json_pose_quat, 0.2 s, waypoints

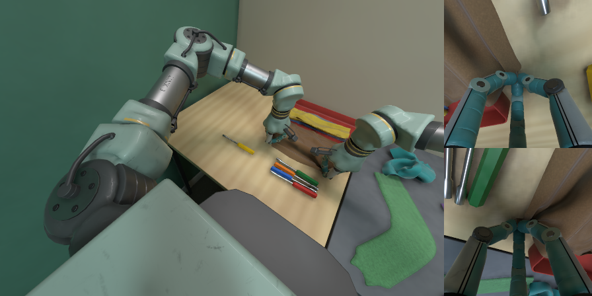R 532 -68 18, 11 0 -99, 99 -4 11, 0, tips 0 -9 148, 6 4 147, -5 5 147. L 543 161 19, 11 0 -99, -99 -3 -11, 0, tips 0 6 146, 8 -5 145, -4 -4 146. Base. Camera 85 50 482, 49 41 -77, 64 -77 0
{"right": {"position": [0.532, -0.068, 0.018], "rotation": [0.038, 0.719, 0.693, 0.040], "gripper": 0.000, "thumb": [0.000, -0.009, 0.148], "index": [0.006, 0.004, 0.147], "middle": [-0.005, 0.005, 0.147]}, "left": {"position": [0.543, 0.161, 0.019], "rotation": [0.038, -0.715, 0.696, -0.041], "gripper": 0.000, "thumb": [0.000, 0.006, 0.146], "index": [0.008, -0.005, 0.145], "middle": [-0.004, -0.004, 0.146]}, "base": [0.000, 0.000, 0.000]}

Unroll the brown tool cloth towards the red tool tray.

{"right": {"position": [0.531, -0.069, 0.017], "rotation": [0.038, 0.719, 0.693, 0.038], "gripper": 0.013, "thumb": [0.000, -0.018, 0.146], "index": [0.015, 0.009, 0.146], "middle": [-0.015, 0.009, 0.146]}, "left": {"position": [0.543, 0.161, 0.018], "gripper": 0.015, "thumb": [0.000, 0.018, 0.146], "index": [0.016, -0.009, 0.146], "middle": [-0.015, -0.009, 0.146]}}
